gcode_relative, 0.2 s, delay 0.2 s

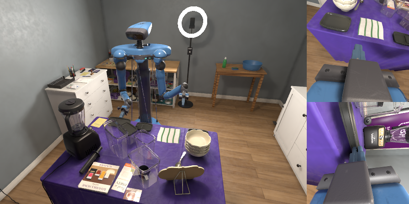R 500 -165 43, 96 -19 -22, 21 -4 98, 4. L 424 445 153, 87 -11 -48, -13 -99 0, 0. Base. Camera 1869 262 1017, -86 -6 -50, -6 100 -2

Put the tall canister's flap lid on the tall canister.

T1 G91 G1 X9.4 Y-16.8 Z36.3 A-0.9 B-3.8 C-4.9 S0.1
